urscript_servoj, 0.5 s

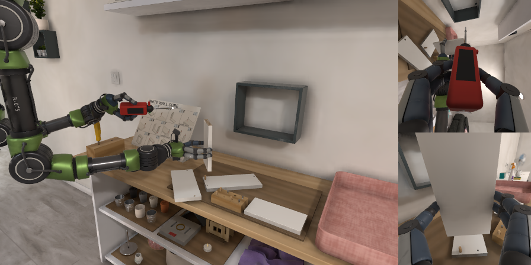R joints 31 -7 96 93 -24 -4, 572 -508 960, 68 -73 2, -73 -68 1, 93, tips 0 -54 145, 12 56 146, -12 56 147. L joints -33 3 102 122 -48 62, 476 -215 1094, 33 -94 -10, -20 -17 97, 35, tips 0 26 145, 12 -26 145, -12 -26 146. Torso joints 633. Base. Camera -201 -1008 1314, 79 54 -30, 57 -82 1
servoj([0.5401, -0.1227, 1.6821, 1.6294, -0.4194, -0.0783]) # right
rq_move(67) # right
set_thumb([0.000, -0.054, 0.145]) # right
set_index([0.012, 0.056, 0.146]) # right
set_middle([-0.012, 0.056, 0.147]) # right
servoj([-0.5673, 0.0439, 1.7733, 2.1276, -0.8376, 1.0838]) # left
rq_move(184) # left
set_thumb([0.000, 0.026, 0.145]) # left
set_index([0.012, -0.026, 0.145]) # left
set_middle([-0.012, -0.026, 0.146]) # left
set_torso([0.633])
set_base([0.000, 0.000, 0.0000])

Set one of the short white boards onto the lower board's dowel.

servoj([0.5261, -0.1049, 1.5515, 1.8749, -0.4344, -0.3467]) # right
rq_move(97) # right
set_thumb([0.000, -0.012, 0.139]) # right
set_index([0.012, 0.020, 0.144]) # right
set_middle([-0.012, 0.020, 0.144]) # right
servoj([-0.5672, 0.0433, 1.7747, 2.1282, -0.8381, 1.0831]) # left
rq_move(214) # left
set_thumb([0.000, -0.007, 0.130]) # left
set_index([0.012, 0.005, 0.132]) # left
set_middle([-0.012, 0.002, 0.135]) # left
